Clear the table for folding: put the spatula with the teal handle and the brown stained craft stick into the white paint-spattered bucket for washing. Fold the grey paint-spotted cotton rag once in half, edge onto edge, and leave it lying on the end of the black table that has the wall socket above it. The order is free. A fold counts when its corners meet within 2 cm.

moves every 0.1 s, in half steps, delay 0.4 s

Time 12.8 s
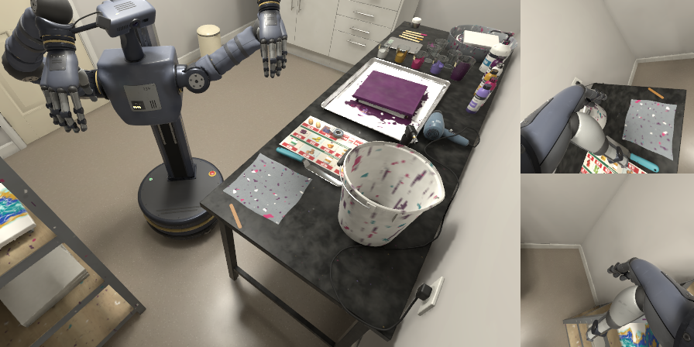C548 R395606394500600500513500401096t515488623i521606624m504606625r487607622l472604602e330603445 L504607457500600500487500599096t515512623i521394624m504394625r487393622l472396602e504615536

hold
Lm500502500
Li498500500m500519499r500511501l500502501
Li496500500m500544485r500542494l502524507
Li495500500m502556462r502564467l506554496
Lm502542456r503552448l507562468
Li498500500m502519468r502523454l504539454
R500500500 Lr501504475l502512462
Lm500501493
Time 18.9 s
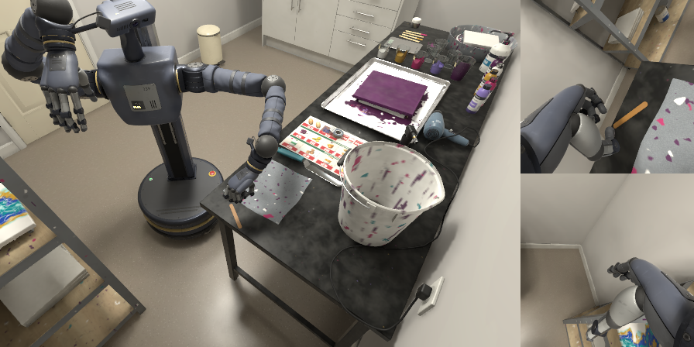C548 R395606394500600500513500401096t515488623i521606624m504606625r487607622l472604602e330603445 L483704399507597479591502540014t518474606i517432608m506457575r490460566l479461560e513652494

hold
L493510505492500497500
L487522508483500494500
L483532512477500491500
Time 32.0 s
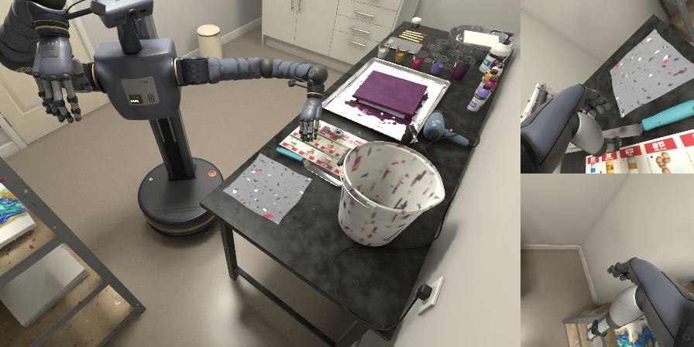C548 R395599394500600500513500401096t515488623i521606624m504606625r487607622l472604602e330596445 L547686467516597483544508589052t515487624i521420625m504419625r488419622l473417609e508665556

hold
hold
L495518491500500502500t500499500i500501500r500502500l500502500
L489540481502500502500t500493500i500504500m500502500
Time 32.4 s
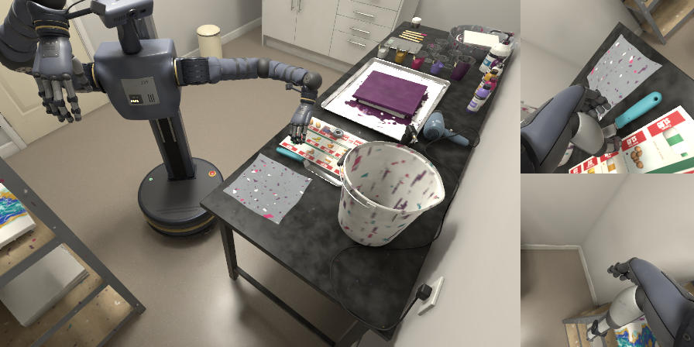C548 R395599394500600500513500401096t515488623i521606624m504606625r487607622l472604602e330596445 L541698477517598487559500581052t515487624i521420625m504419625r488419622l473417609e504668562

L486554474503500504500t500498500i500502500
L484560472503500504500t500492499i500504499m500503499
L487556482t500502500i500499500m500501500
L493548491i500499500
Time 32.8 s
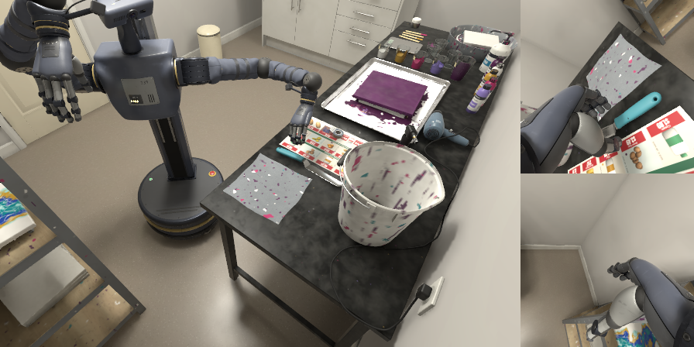C548 R395599394500600500513500401096t515488623i521606624m504606625r487607622l472604602e330596445 L540698476517598488558500581052t515487624i521420625m504419625r488419622l473417609e505668561

L498540498e498512498
L500534500
L500522500
hold
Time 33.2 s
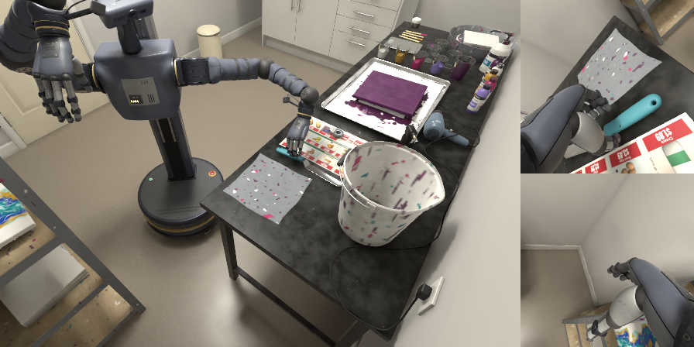C548 R395599394500600500513500401096t515488623i521606624m504606625r487607622l472604602e330596445 L537712471514598490559500581043t515480624i521424625m504422625r488421622l473419609e506668559

hold
hold
hold
Lt500496500i500504500m500505500r500504500l500506500
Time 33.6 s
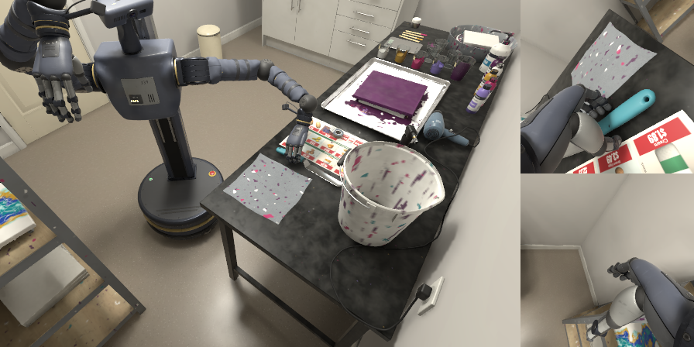C548 R395599394500600500513500401096t515488623i521606624m504606625r487607622l472604602e330596445 L537719470514598490559500581048t515484624i521422625m504421625r488421622l473419609e505669559

Lt500495500i500505500r500505500
Li500505500m500505500r500505500l500506500
Lt500496500i500505500m500505500r500505500l500506500
Lt500496500i500505500m500505500r500505500l500506500
Lt500496500i500505500m500505500r500505500l500506500
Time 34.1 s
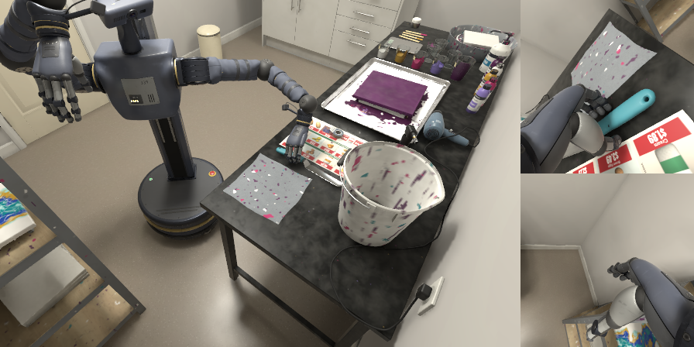C548 R395599394500600500513500401096t515488623i521606624m504606625r487607622l472604602e330596445 L537719470515598490559500581044t515483624i521424625m504424625r488423622l473422609e505669559

Lt500496500i500505500m500505500r500505500l500505500
Lt500496500i500505500m500505500r500505500l500505500
Lt500495500i500505500m500505500r500505500l500505500
Lt500499500i500501500m500501500r500507500
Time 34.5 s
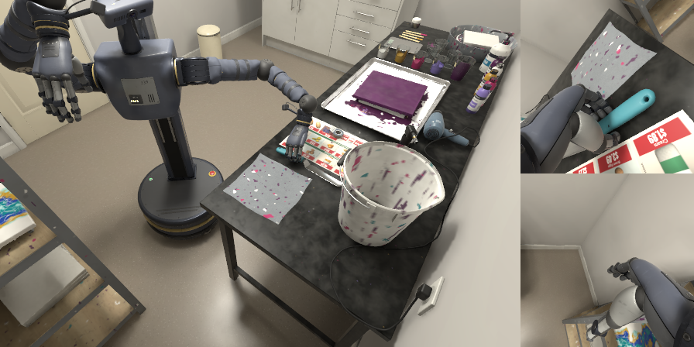C548 R395599394500600500513500401096t515488623i521606624m504606625r487607622l472604602e330596445 L537719470515598490559500581033t515478624i521430625m504430625r488429622l472430609e505669559

Lt501484496i500507498m500504498
Lt503468488i499515494m500508496r500503500
Lt504458481i499521492m500511495r500506498
Lt504460482i499521492r500507497
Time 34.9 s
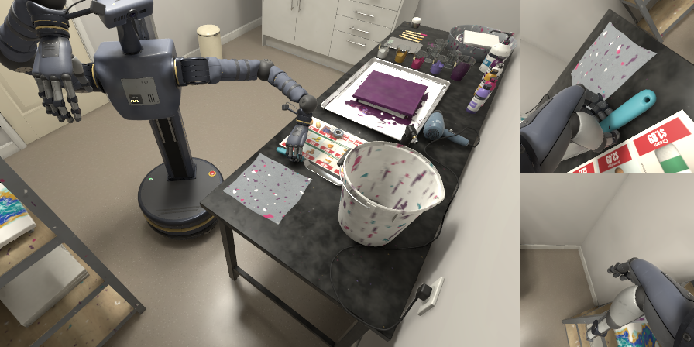C548 R395599394500600500513500401096t515488623i521606624m504606625r487607622l472604602e330596445 L537719470515598490559500581026t515475625i521434626m504434626r488435622l472436609e505669559

Lt503461482i499524491m501512495l500502500
Lr501506498
Lr501505499
Lt501461482r501504499
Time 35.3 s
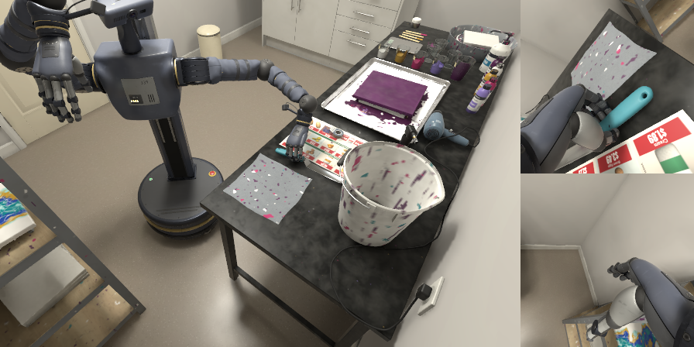C548 R395599394500600500513500401096t515488623i521606624m504606625r487607622l472604602e330596445 L537719470515598490559500581022t517472624i521434625m504435625r487438622l472437609e505669559

hold
hold
hold
hold
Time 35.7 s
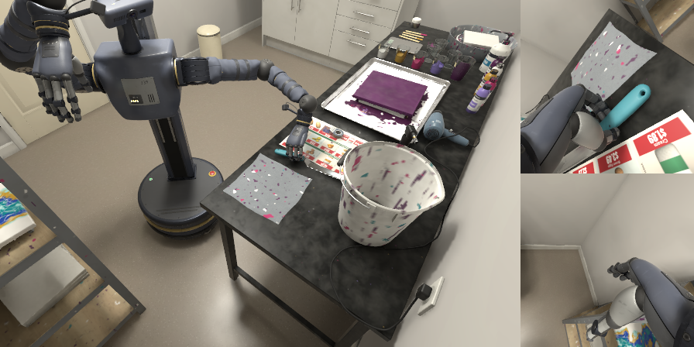C548 R395599394500600500513500401096t515488623i521606624m504606625r487607622l472604602e330596445 L537719470515598490559500581022t518472624i518434625m504436625r487439621l472439609e505669559

L500496500t500461482r501505498
L500482500
L500464500
L498448500t499461482m500511496r500504499
L498442500
L500450500
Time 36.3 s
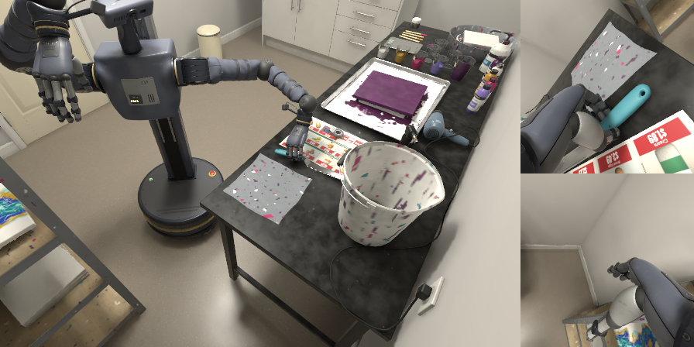C548 R395599394500600500513500401096t515488623i521606624m504606625r487607622l472604602e330596445 L537719470515598490559500581022t518472624i518434625m504436625r488439621l472439609e505669559

L500462500
L500478500
Lt499461482i502525491r501505498
hold
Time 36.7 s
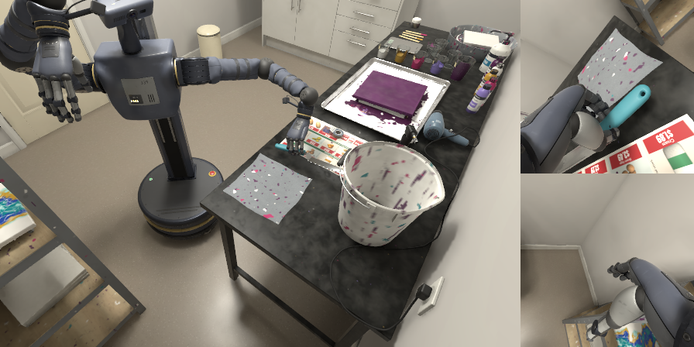C548 R395599394500600500513500401096t515488623i521606624m504606625r487607622l472604602e330596445 L537709471515598490559500581022t517472624i518434625m504436625r487439621l472439609e506668559

hold
L503472492494492501500t499461481i499523491e500508498
L506442481488482500500e498508500
L507420475484474498500e498506500
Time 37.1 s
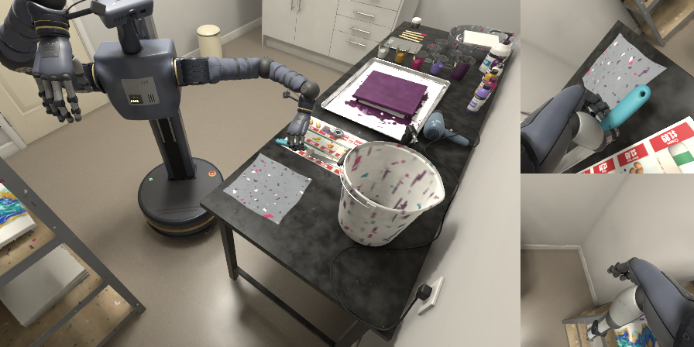C548 R395599394500600500513500401096t515488623i521606624m504606625r487607622l472604602e330596445 L537704471515598490559500581022t517472624i519434625m504436625r487439622l472439609e506667559

L508410471480470499500i498521492
L510404466478470499500
L511402462478470499500
L510404454478472501500t503460482
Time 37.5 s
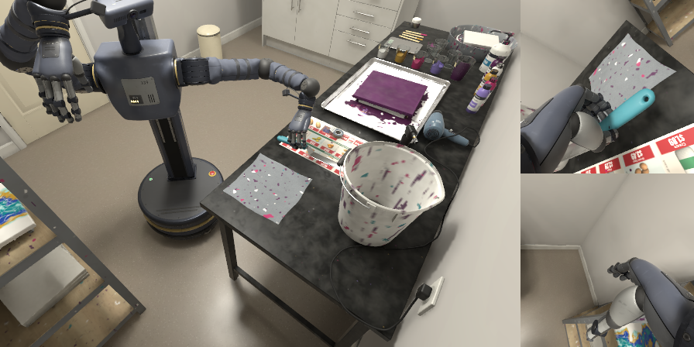C548 R395599394500600500513500401096t515488623i521606624m504606625r487607622l472604602e330596445 L538698468515598486553504585022t514473624i522436625m504435625r488437622l472439609e506668559

L509406450478474501500e518488467
L510408442478478503500
L512412436476480505500
L511420430479484507500
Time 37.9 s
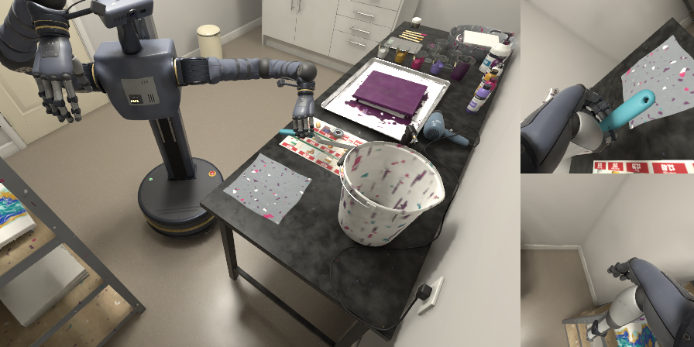C548 R395599394500600500513500401096t515488623i521606624m504606625r487607622l472604602e330596445 L540678461520595475533517593022t513473624i522436625m504435625r488437622l472439609e507666558

L510426424479486511500
L513434418480488515500
L516442411480490517500
L518450407479490521500
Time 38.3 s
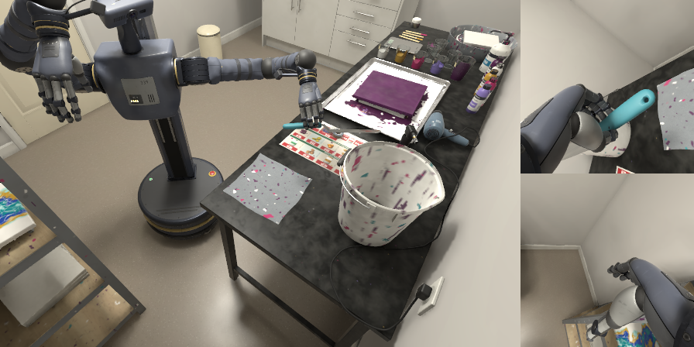C548 R395599394500600500513500401096t515488623i521606624m504606625r487607622l472604602e330596445 L543657448523590463516534593022t514473624i522436625m504435625r488437622l472439609e511662550

L522458408479488525500t504460482
L525470414482486529500
L528480422484486530500
L531490433486484530500
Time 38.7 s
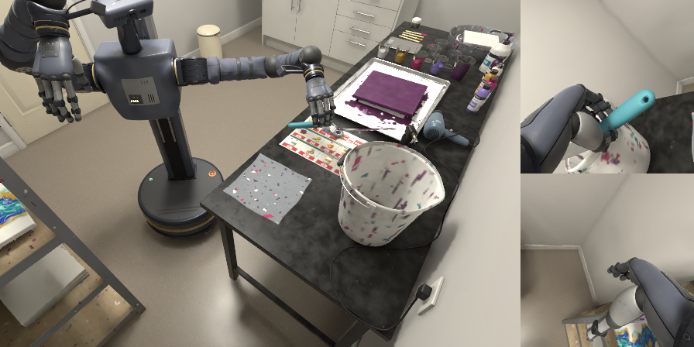C548 R395599394500600500513500401096t515488623i521606624m504606625r487607622l472604602e330596445 L545644432518587454505546589022t514473624i522436625m504435625r488437622l472439609e516653537

L535498445488482530500
L536506453490482530500
L537510459490480530500e495484464
L539512462492478529500e493482467
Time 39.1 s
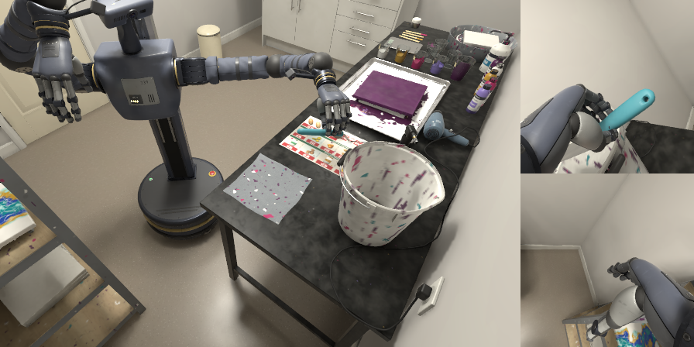C548 R395599394500600500513500401096t515488623i521606624m504606625r487607622l472604602e330596445 L550635410504581442484558580022t514473624i522436625m504435625r488437622l472439609e517645523

L540512468492478529500
L539518473494478529500
L541522474496478529500
L539524477496476527500t505460481
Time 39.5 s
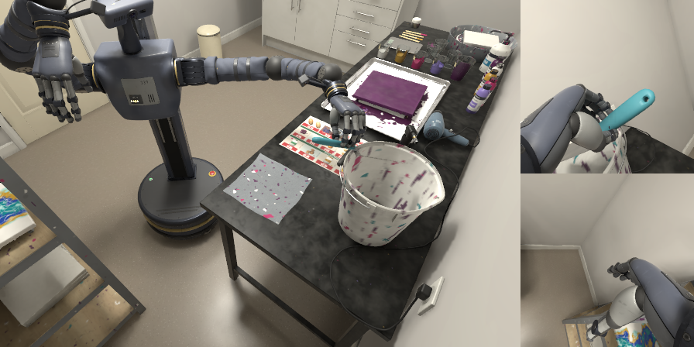C548 R395599394500600500513500401096t515488623i521606624m504606625r487607622l472604602e330596445 L558636399494576436460557572022t514473624i522436625m504435625r488437622l472439609e516642513

L539526479496476527500
L538528483498476527500
L536528485498474527500
L534530485498474527500
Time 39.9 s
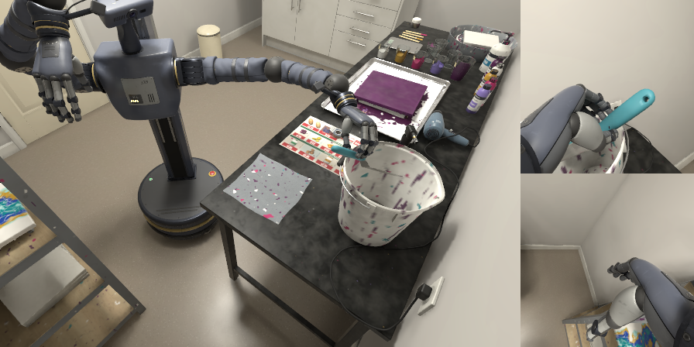C548 R395599394500600500513500401096t515488623i521606624m504606625r487607622l472604602e330595445 L566640392488571431437549561022t514473624i522436625m504435625r488437622l472439609e515639504

L532534486498474527500
L528536486500474526500
L524538487500474526500i498522491
L518540485499472524500
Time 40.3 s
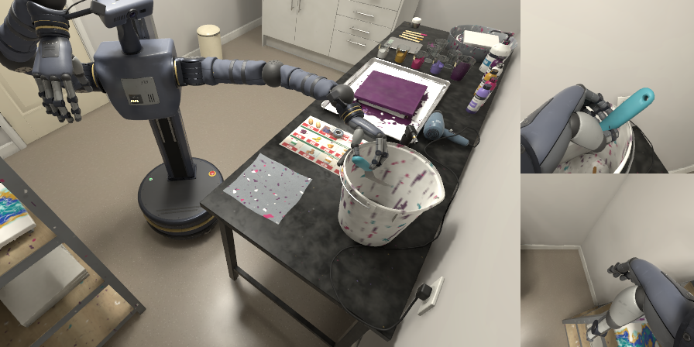C548 R395599394500600500513500401096t515488623i521606624m504606625r487607622l472604602e330595445 L575646388487567427419535546022t516473624i522435625m504435625r488438622l472439609e513639496

L514540486499472524500
L511534488499478520500
L507526491498482514500
L503514496499490508500
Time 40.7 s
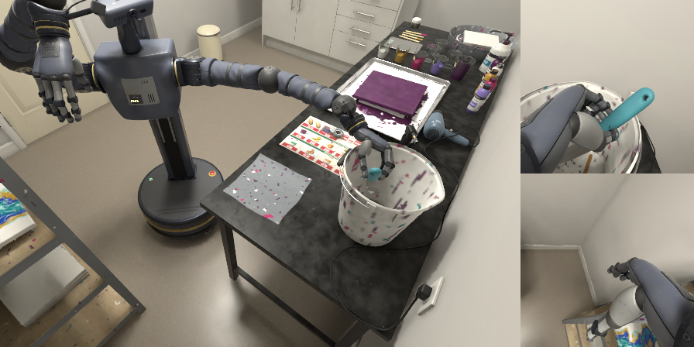C548 R395599394500600500513500401096t515488623i521606624m504606625r487607622l472604602e330595445 L581654385488563423406517529022t516473624i522435625m504435625r488438622l472439609e509639486

hold
hold
L498498500
Lt501469488i499517494m501508497r500504498
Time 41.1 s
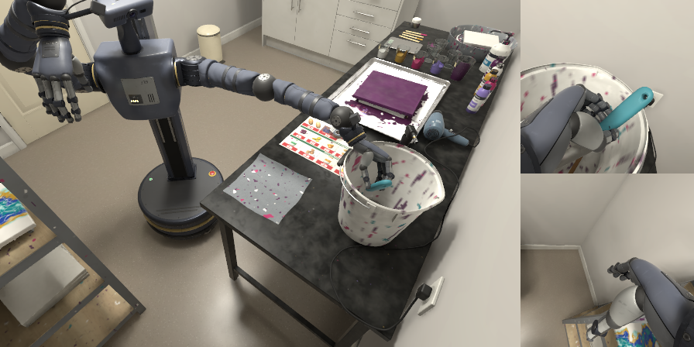C548 R395599394500600500513500401096t515488623i521606624m504606625r487607622l472604602e330595445 L584661382492561421401503512022t516473624i521435625m504436625r488438622l472439609e504642478

Lt500489497i500506498m500503499r500501500
Lt500501500i500499500m500499500r500499500l500499500
Lt500502500i501498500m500498500r500498500l500497500
Lt500502500i500497500m500497500r500496500l500496500
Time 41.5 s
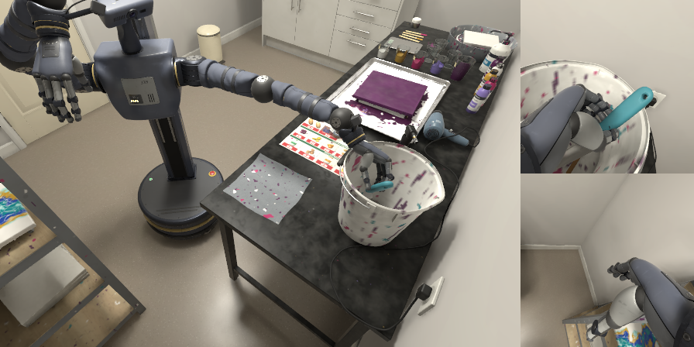C548 R395599394500600500513500401096t515488623i521606624m504606625r487607622l472604602e330595445 L584662382492561421401501511022t516473624i521435625m504436625r488438622l472439609e503642476

Lt500503500i500496500m500496500r500495500l500495500
Lt500510500i500489500m500489500r500486500l500487501
Lm500489500r500489500l500485501
Lt499507500m500492500r500490500l500488500
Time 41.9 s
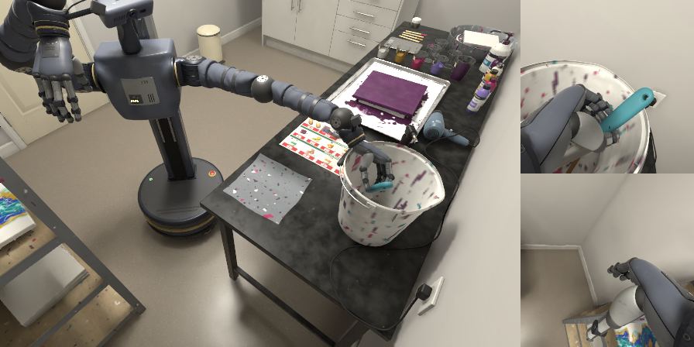C548 R395599394500600500513500401096t515488623i521606624m504606625r487607622l472604602e330595445 L584662382492561421401502511027t516476624i521433625m504434625r487437622l472437609e503642476

hold
hold
hold
Lt500499500
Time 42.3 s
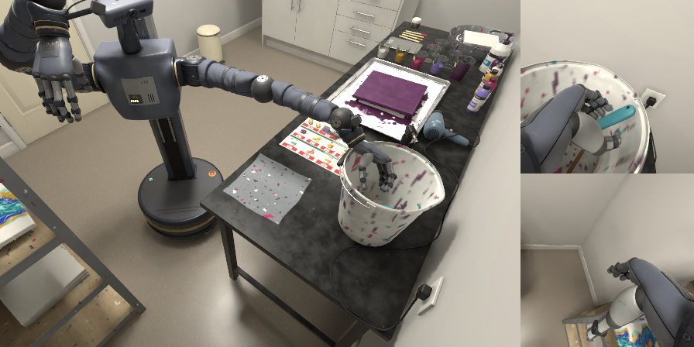C548 R395599394500600500513500401096t515488623i521606624m504606625r487607622l472604602e330595445 L584662382492561421401502511046t516484624i521423625m504423625r487424622l472423610e503642476

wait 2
Ll501499500
Ri501500500r500492501l500499501
Ri502500500m501500500r500462496l502480507
Rm502500500r502437471l505448498
Ri502500500m502500500r502446450l507437471
Rr502472451l505457452
Rr501495472l502486460
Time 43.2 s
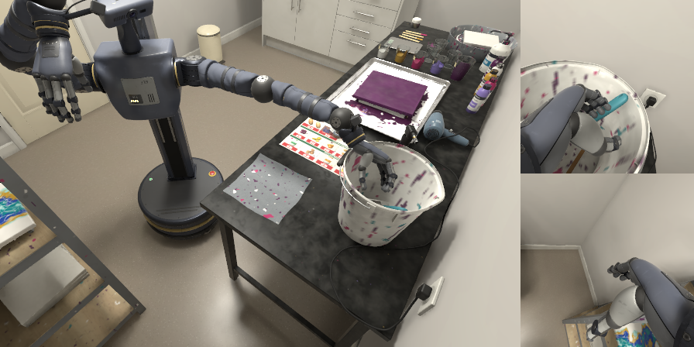C548 R395599394500600500513500401096t515488623i521606624m504606625r487605622l472604602e330595445 L584662382492561421401502511048t515485624i521422625m504422625r487421622l473419609e503642476

Rl500500482
Rr500501497
R509512505500498500500t500508501i500489501m500492500r500500498l501500498 L495486511504502499500
R526534511500492498500t500512501i500485501m500488500 L490460530512508498500
